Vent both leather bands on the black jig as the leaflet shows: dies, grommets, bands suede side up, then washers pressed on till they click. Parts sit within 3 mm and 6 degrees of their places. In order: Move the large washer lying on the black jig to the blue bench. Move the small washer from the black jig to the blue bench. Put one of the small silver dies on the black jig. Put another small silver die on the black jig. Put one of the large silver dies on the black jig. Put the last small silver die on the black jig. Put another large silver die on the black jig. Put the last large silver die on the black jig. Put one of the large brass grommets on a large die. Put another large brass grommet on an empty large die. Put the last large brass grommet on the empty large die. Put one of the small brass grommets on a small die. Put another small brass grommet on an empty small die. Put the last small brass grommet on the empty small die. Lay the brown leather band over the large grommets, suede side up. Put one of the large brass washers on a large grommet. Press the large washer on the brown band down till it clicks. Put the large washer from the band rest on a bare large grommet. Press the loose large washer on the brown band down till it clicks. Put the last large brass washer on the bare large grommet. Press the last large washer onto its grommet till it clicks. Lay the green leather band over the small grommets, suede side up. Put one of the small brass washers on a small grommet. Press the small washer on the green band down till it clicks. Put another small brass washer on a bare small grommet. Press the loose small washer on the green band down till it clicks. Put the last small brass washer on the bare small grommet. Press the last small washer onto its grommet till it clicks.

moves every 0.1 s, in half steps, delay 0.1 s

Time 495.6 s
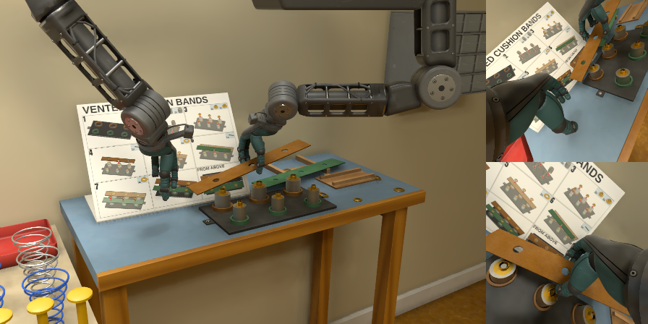C518 R509605553497600500451498587052t515512625i524580626m506578625r490541560e614548526 L459602502500600500499500400051t515486625i524420625m507420625r490460566e410478463

R520520476486500516500
R517518477486500516500
R516518479486500516500
R513518486
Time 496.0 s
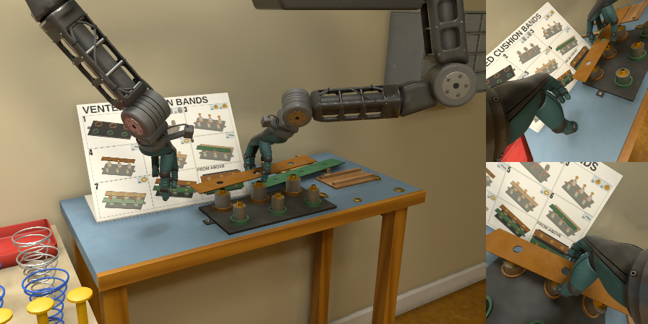C518 R513610547484598490452501588052t515512625i524580626m506578625r490541560e624545525 L459602501500600500499500400051t515486625i524420625m507420625r490460566e410478463

R504514495
R498508499499502502500
hold
R502502501500500500500
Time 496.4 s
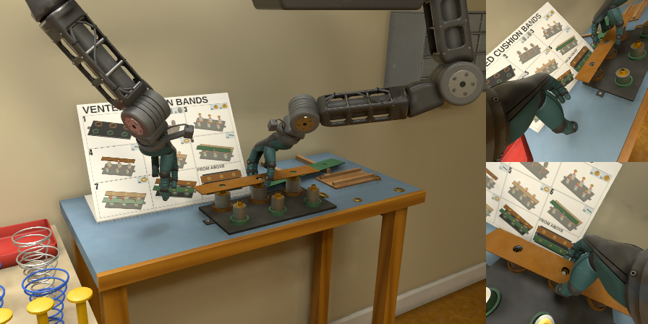C518 R514612546481597488452502588052t515512625i524580626m506578625r490541560e624545525 L459602501500600500499500400051t515486625i524420625m507420625r490460566e410478463

hold
R500500500
hold
hold
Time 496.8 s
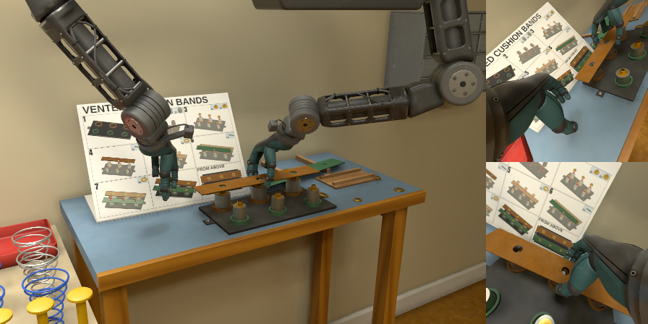C518 R514612546481597488452502588052t515512625i524580626m506578625r490541560e624545525 L459602501500600500499500400051t515486625i524420625m507420625r490460566e410478463

R500500500
R500502500503500499500
R500506500
R500508500
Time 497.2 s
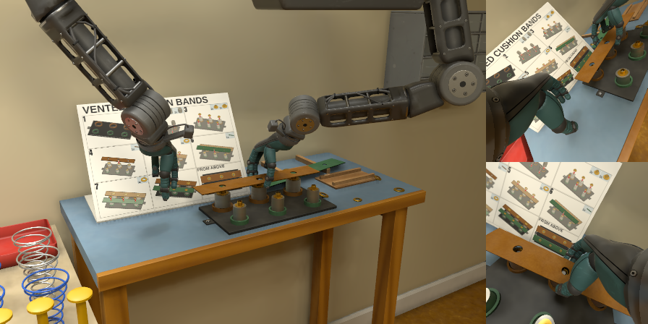C518 R514613546482598489452501588052t515512625i524580626m506578625r490541560e624545524 L459602501500600500499500400051t515486625i524420625m507420625r490460566e410478463

R500510500
R499510502
R500508500
R500508500
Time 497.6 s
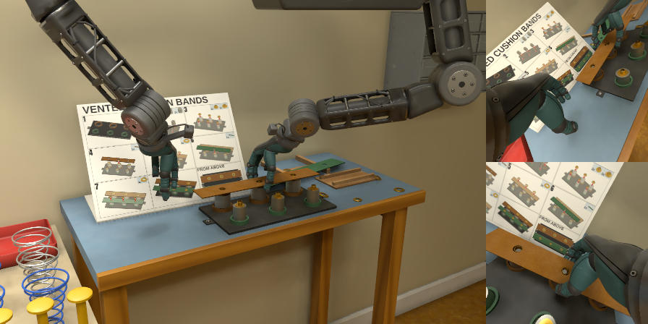C518 R514614546482598489452501588052t515512625i524580626m506578625r490541560e624545524 L459602501500600500499500400051t515486625i524420625m507420625r490460566e410478463

hold
hold
hold
hold
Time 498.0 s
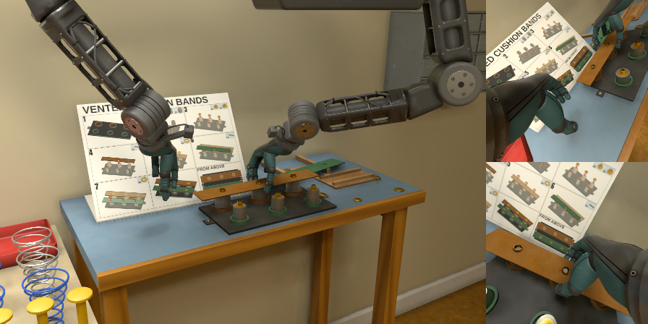C518 R514616546482598489452501588052t515512625i524580626m506578625r490541560e623545524 L459602501500600500499500400051t515486625i524420625m507420625r490460566e410478463

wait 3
R500502500
R500504500t501503500i499497500
Rt500501500i500499500
Rt500499500i500501500m500501500
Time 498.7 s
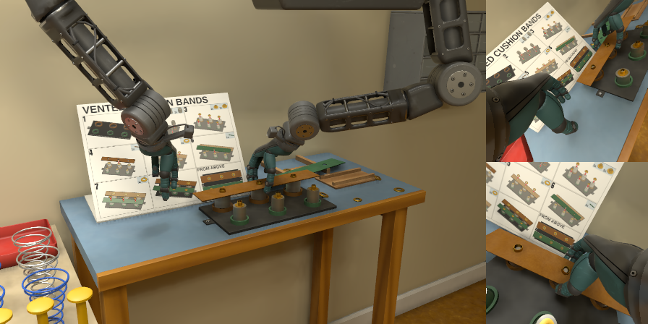C518 R514616546482598489452501588052t515512625i524580626m506578625r490541560e623545524 L459602501500600500499500400051t515486625i524420625m507420625r490460566e410478463

Rt500497500i500503500m500504500
Rt500495500i500505500m500506500
Rt500492500i500508500m500510500r500499503
Rt500495500r500499504
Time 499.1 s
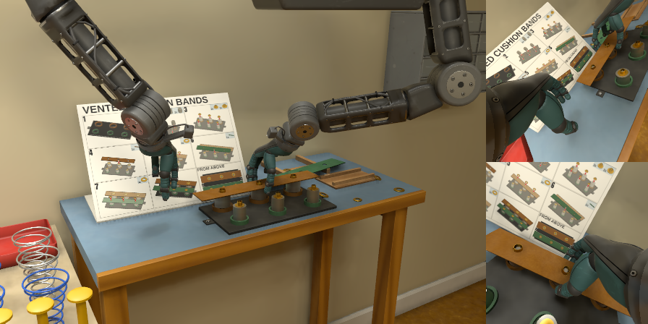C518 R514616546482598489452501588058t515509625i524584626m506582625r490541560e623545524 L459602501500600500499500400051t515486625i524420625m507420625r490460566e410478463

Rr500499504
R502498501r500500503
R502488501
R500476500
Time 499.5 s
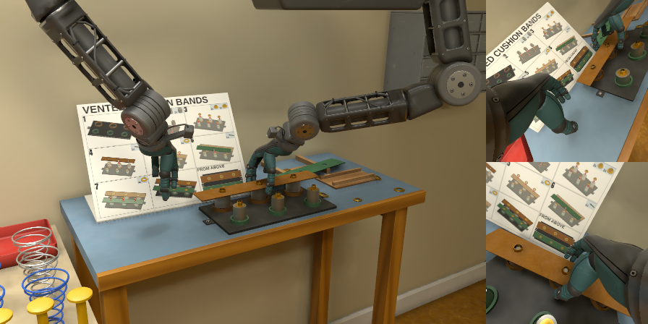C518 R514616546482598489452501588070t515504625i524590626m506589625r490540565e623545524 L459602501500600500499500400051t515486625i524420625m507420625r490460566e410478463

R500470500
R500474500e507498508
R500484500e505500509
Re502500505
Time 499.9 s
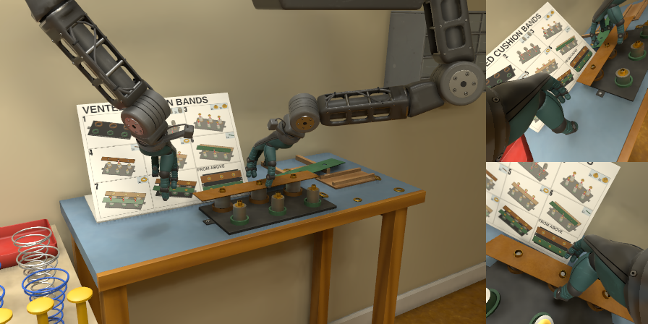C518 R514610546482598489452501588070t515504625i524590626m506589625r490540566e625545525 L459602501500600500499500400051t515486625i524420625m507420625r490460566e410478463

hold
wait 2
Rt500498500i499502500m500495499
Rt500493500i496508500m499475490
Rt500488499i494513499m499461472
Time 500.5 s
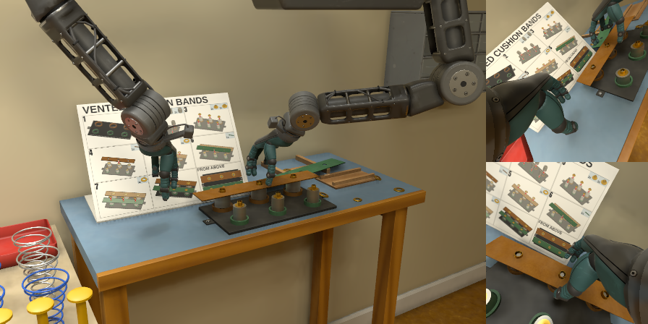C518 R514610546482598489452501588070t515504625i524590626m506588625r490540566e625545525 L459602501500600500499500400051t515486625i524420625m507420625r490460566e410478463

Rt500487498i493512498m500464458
Rt500490498i495507498m502481466
Rm501494483
Rt500498500m500498493
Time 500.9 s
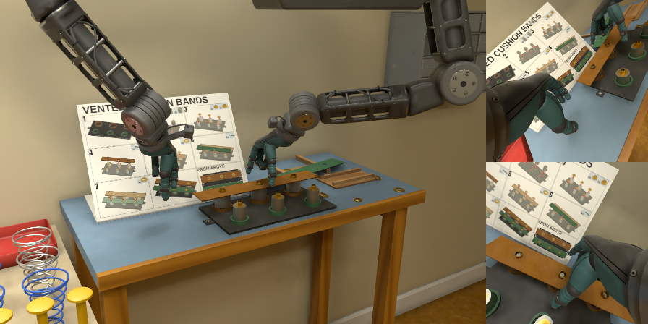C518 R514610546482598489452501588070t515490623i516605624m506545583r490540566e625545525 L459602501500600500499500400051t515486625i524420625m507420625r490460566e410478463

Rm500500495
Rm500500496
R504498502t500511502i500495502
R518486504501500498500t500512502i500489502
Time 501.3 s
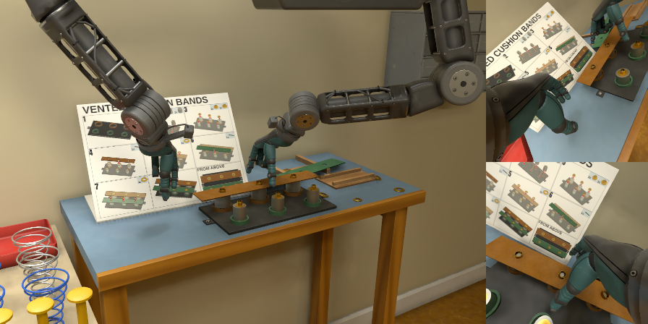C518 R514610546482598489452501588072t515488623i515606624m506544575r490540566e625545525 L459602501500600500499500400051t515486625i524420625m507420625r490460566e410478463

R540478509501502498500t500513500i500489501
R572480515502506496500t500509496i500488496
R598488520502506495500t500509491i500489491
R610494523502506495500t501512483i501487483
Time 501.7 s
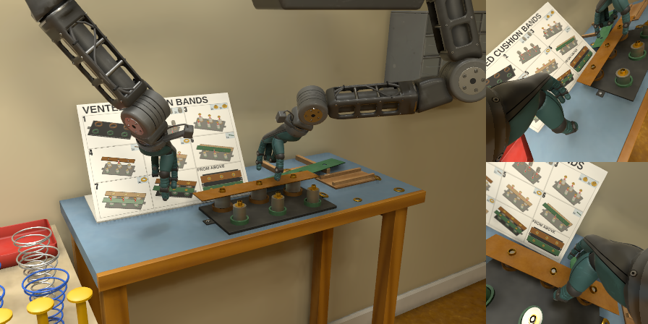C518 R522606548483598490454501589049t515504624i515591625m506543575r490540566e632543525 L459602501500600500499500400051t515486625i524420625m507420625r490460566e410478463

R611498526504508495500i501489486e587452515
R609500525504508495500t500507495i500497497
R612502524502508495500t499502499i499500500m500500498r500500499
R612502524502508495500t500502498i500498498m500500499r500500501
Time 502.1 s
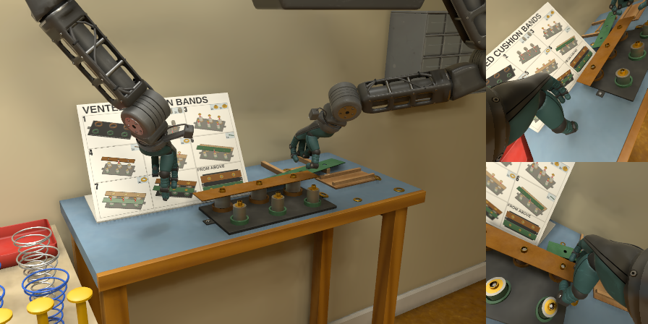C518 R545606553486599493458500591029t516516608i516577609m506543575r490540566e650533528 L459602501500600500499500400051t515486625i524420625m507420625r490460566e410478463

R612500524502508495500i500498497r500500501
R609500525502506495500t501502498i501498498m500500501e566430528
R611500526503506493500i500498499e561426534
R611500526505508494500t500502500i501497499m500500498r500500497e555424534
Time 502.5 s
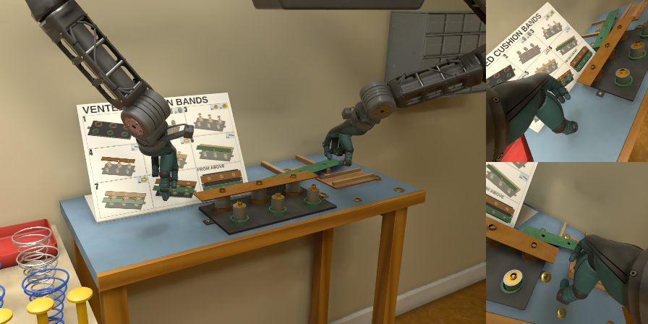C518 R568606559489599496463500593026t516518606i516575608m506543574r490540566e666519532 L459602501500600500499500400051t515486625i524420625m507420625r490460566e410478463

R612500524505508494500t499500500i500499500m500501500r500500499
R612502524502508495500t500502500i500498500m500500499r500500499
R611502526502508495500t500501500i499501501m500500501r500500502
R609510525502506495500
